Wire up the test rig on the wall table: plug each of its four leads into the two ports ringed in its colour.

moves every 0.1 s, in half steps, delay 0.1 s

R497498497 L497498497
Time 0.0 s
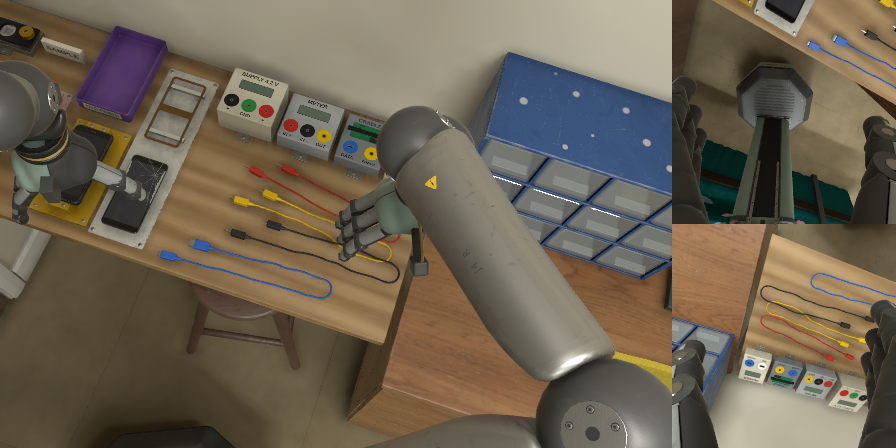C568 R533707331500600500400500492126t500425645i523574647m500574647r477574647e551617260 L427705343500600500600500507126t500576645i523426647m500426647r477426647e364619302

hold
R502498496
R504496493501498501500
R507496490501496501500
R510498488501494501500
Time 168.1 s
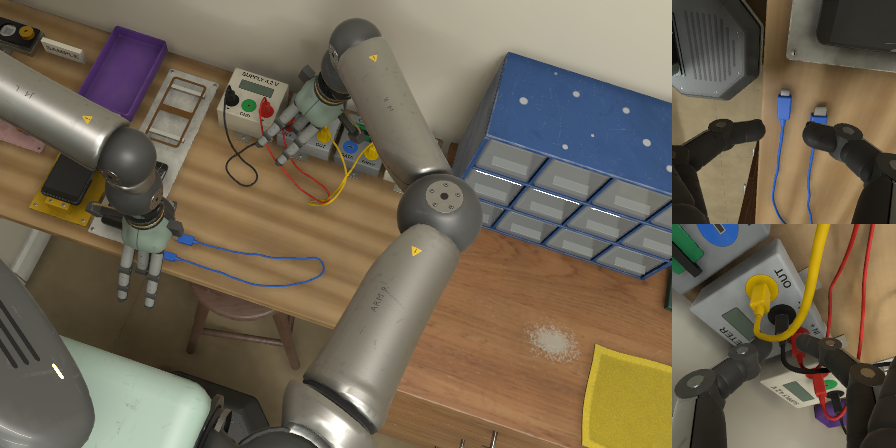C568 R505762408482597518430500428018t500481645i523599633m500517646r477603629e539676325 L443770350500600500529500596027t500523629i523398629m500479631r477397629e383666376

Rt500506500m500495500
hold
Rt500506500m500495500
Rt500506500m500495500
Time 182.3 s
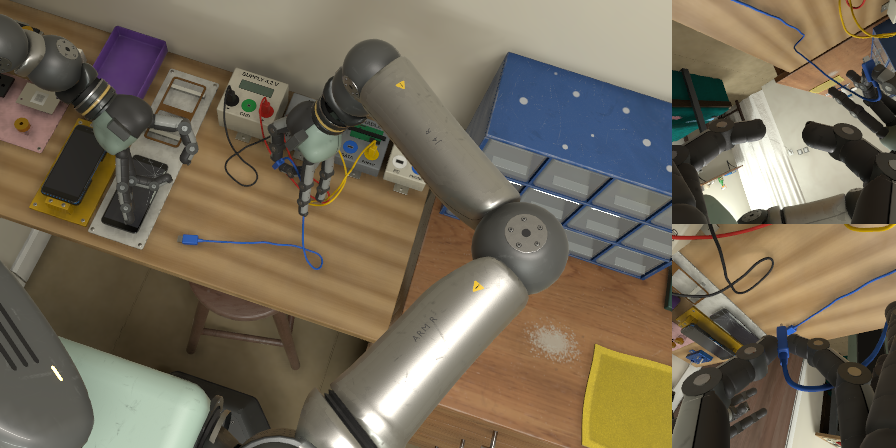C568 R495741377458591498556524421002t500488644i523583643m500508646r477586642e556661310 L453734368567562460573455552026t500523629i523397629m500479631r477398629e337667364

R584512561483558488500 L480482513538546508500
R584512561485560490500 L480482513538548508500
R580516559488560490500e459502535 L478486515534548510500
R572526553488560490500e453506538 L483492514528544509500
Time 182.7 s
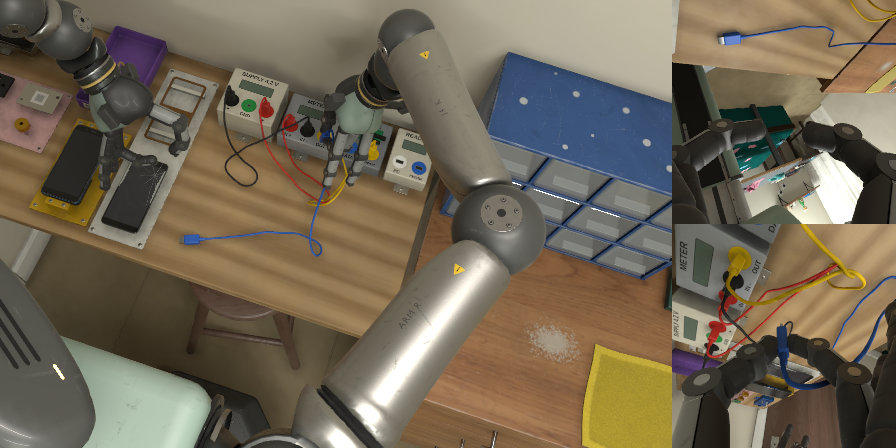C568 R514744392465594503517509402002t500488644i523583643m500508646r477586642e550662316 L448730372548578460587451509026t500523629i523397629m500479631r477398629e346654366

R554538543489556491500 L485494511521536508500
R526556525490548493500 L489498505513526505500
R508562512495536494500 L493498504508516503500
R500550503497520497500
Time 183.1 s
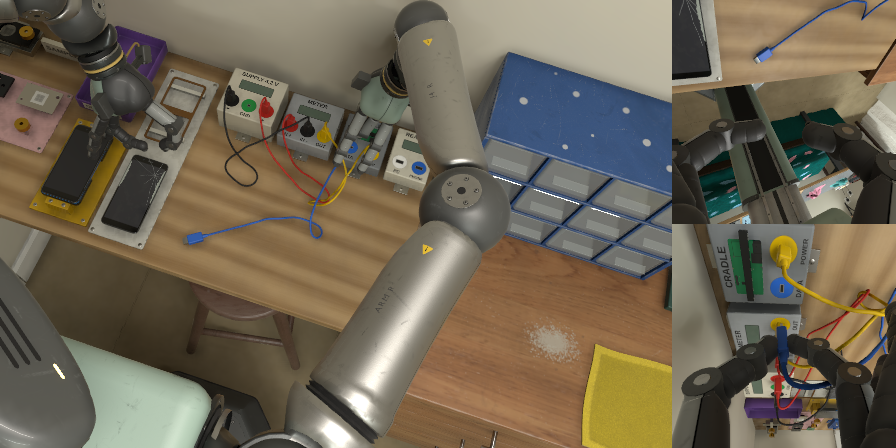C568 R526752401473596507476500403002t500488644i523583643m500508646r477586642e543666322 L445729375533586462587457478026t500523629i523397629m500479631r477398629e355645367

R500530497499508499500
L499498496
R497502497501500499500
hold
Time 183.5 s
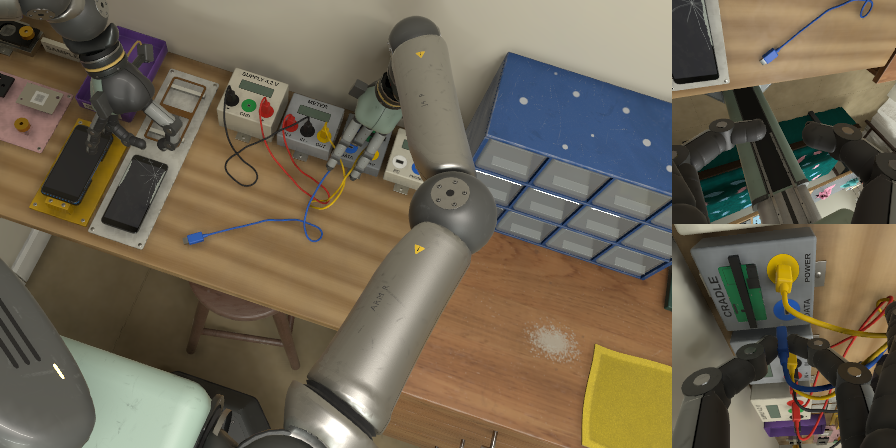C568 R527760402475597508467499406002t500488644i523583643m500508646r477586642e541671323 L444730375531587462587458474026t500523629i523397629m500479631r477398629e356644367

R499498496
hold
hold
hold
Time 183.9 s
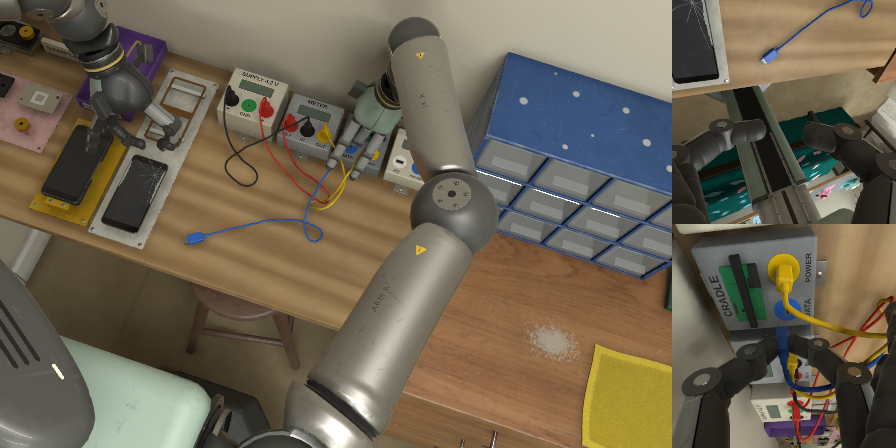C568 R527760402476597508467500405002t500488644i523583643m500508646r477586642e542671323 L444729375531587462587458475026t500523629i523397629m500479631r477398629e356644367

R499496496 L502498496
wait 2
R499498496
hold
R499500496
R502510490497502500500
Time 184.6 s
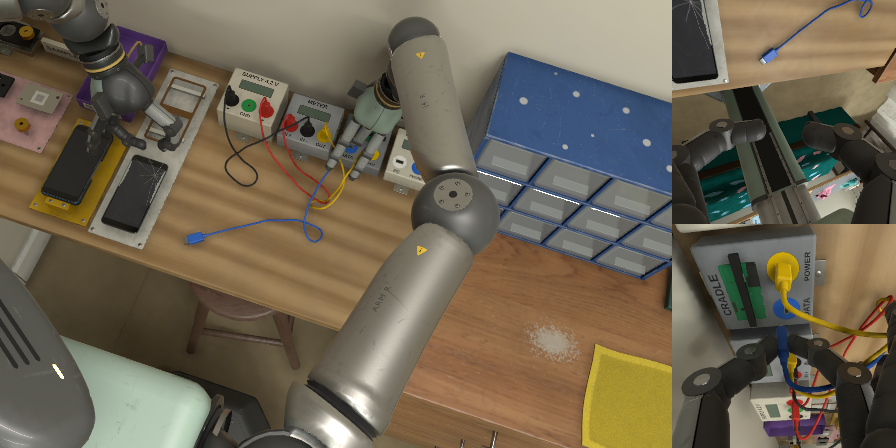C568 R526760402476597508467500405002t500488644i523583643m500508646r477586642e542671323 L445729375531587462587458475026t500523629i523397629m500479631r477398629e356644367

R505522485496502501500
R503522489497500500500
R502516493
R496510496
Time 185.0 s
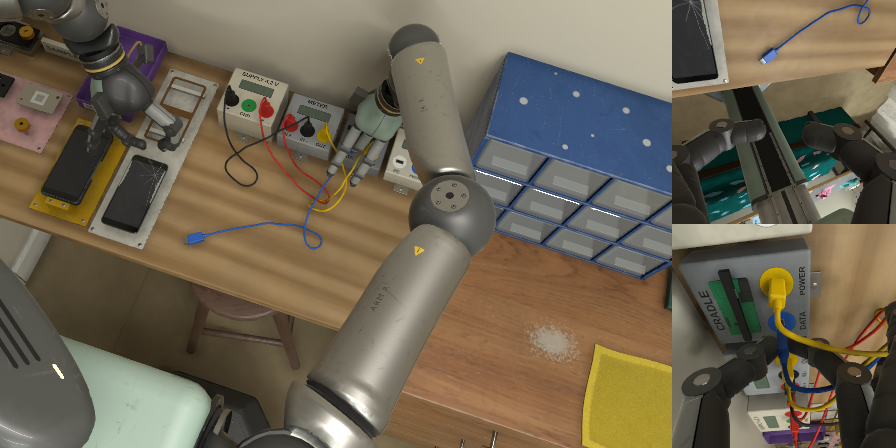C568 R527764401476597506467498406002t500488644i523583643m500508646r477586642e542673323 L445729375531587462587458475026t500523629i523397629m500479631r477398629e356644367

R494506497
R494502497
hold
hold
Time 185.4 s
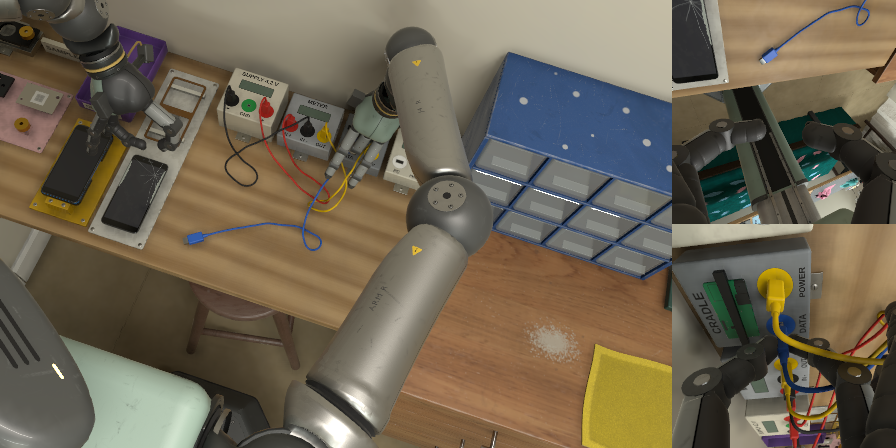C568 R526766400476597506467498406002t500488644i523583643m500508646r477586642e541674323 L444729375531587462587458475026t500523629i523397629m500479631r477398629e356644367

R500498497
hold
hold
R497500497
R494502497
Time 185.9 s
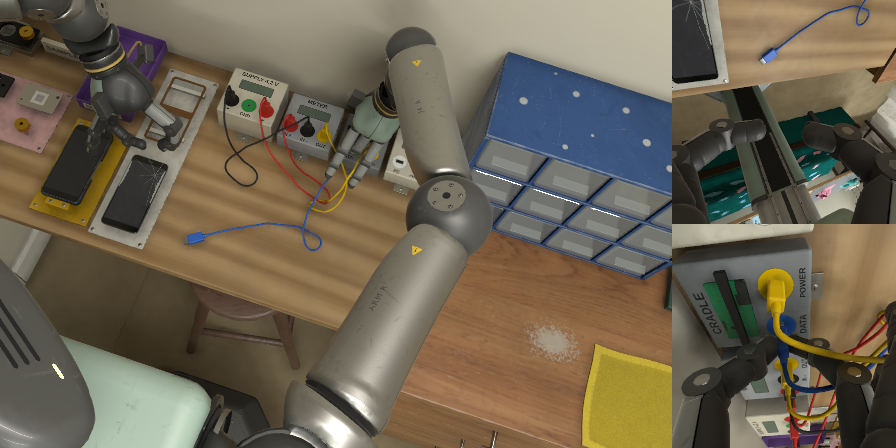C568 R526766401476597506467498406002t500488644i523583643m500508646r477587642e541674323 L445729375531587462587458475026t500523629i523397629m500479631r477398629e356644367

R493504498
R494504500
R497506497
R502508496
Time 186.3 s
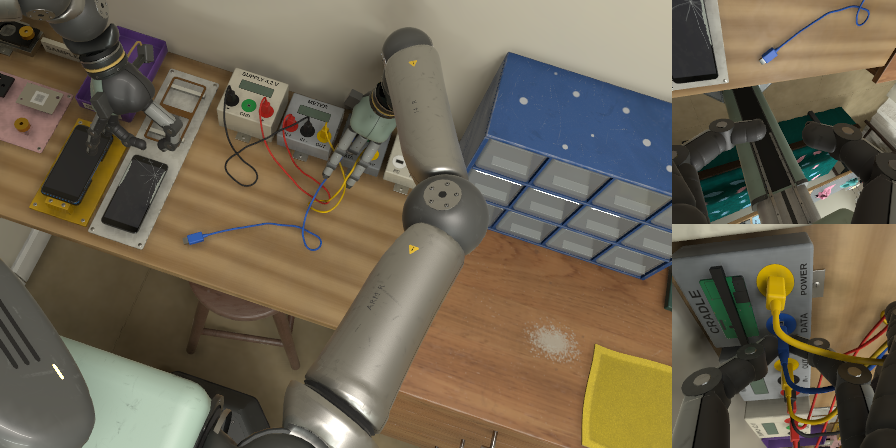C568 R525767401476597506467498406002t500488643i523583643m500508646r477587642e540675324 L445729375531587462587458475026t500523629i523397629m500479631r477398629e356644367

R502512496
R500514494
R500512494
hold
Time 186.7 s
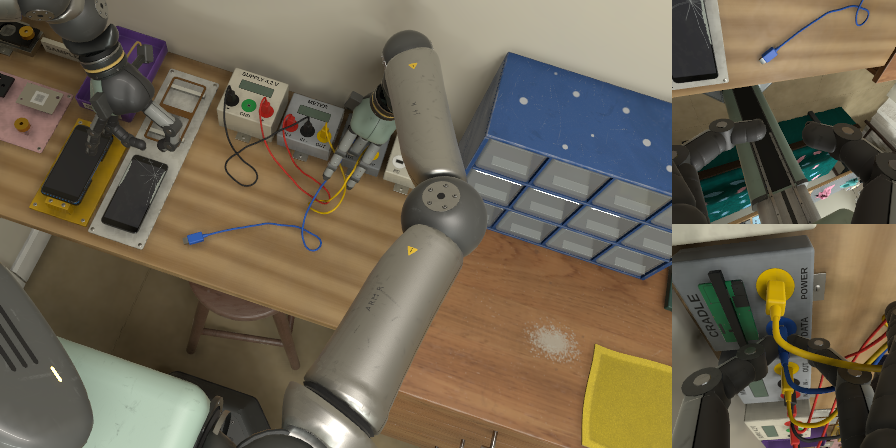C568 R526768401476597507467498406002t500489643i523583643m500508646r477587642e540675324 L444729375531587463587458475026t500523629i523397629m500479631r477398629e356644367

hold
R499508496
hold
R500510494
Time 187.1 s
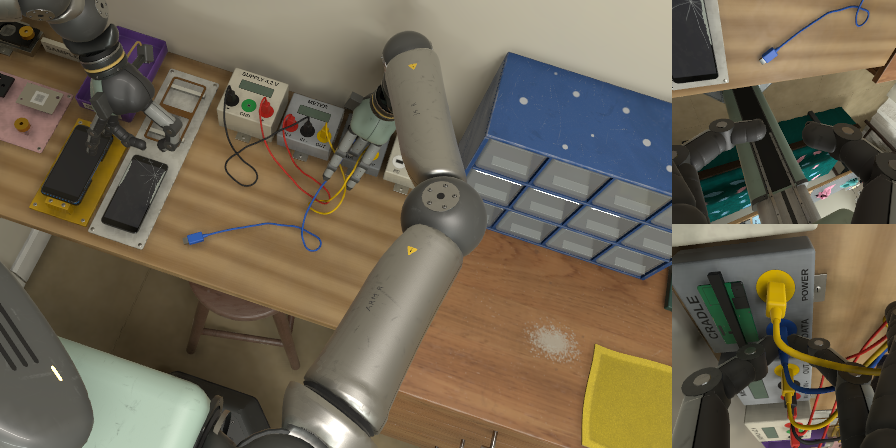C568 R526768401476597506467498406002t500489643i523583643m500508646r477587642e540676324 L444729375531587462587458475026t500523629i523397629m500479631r477398629e356644367

R500514494
R499516496
R499518496
R499520496
